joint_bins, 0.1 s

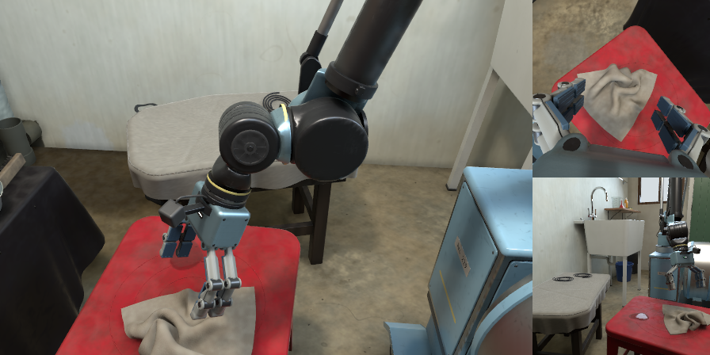R joints -102 41 158 10 67 155, 76 668 556, -24 35 -91, 82 57 0, 120. Camera -347 513 1084, 80 7 -60, 9 -100 0

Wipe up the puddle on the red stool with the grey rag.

128 128 128 128 128 128 255
